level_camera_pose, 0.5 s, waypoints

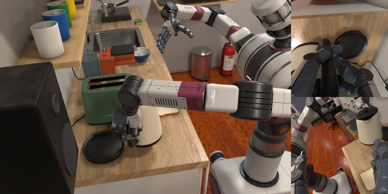R 105 457 1098, 4 31 -95, -93 37 8, 126, tips 0 -75 145, 23 74 147, 0 74 147, -23 74 147. L -121 620 683, -24 93 28, -97 -24 -6, 15, tips 0 -5 139, 23 -5 147, 0 -39 149, -23 19 102. Camera 802, -4 57 82, 100 7 0
R526614524504531405407537508126t500500500i500500500m500500500r500500500 L470655421476593528403476494015t500500500i500500500m500500500r500500500

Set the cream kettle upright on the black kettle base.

R527614525504531405407537508126 L455656416468593517414479454001t500483487i500499501m500511499r500504492
